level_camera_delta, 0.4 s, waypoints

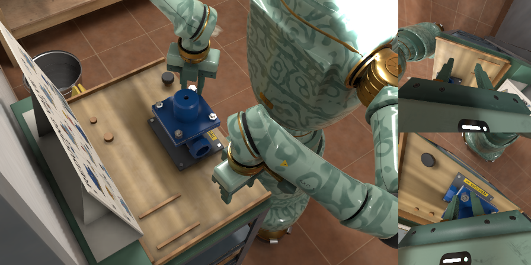R 17 765 612, 0 100 0, 98 0 -18, 27. L 110 737 334, 1 100 -1, -78 0 -62, 50. Base. Camera 898, 4 84 53, 100 -4 0

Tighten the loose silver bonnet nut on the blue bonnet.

R500500500500393499500 L500500500 B500500500
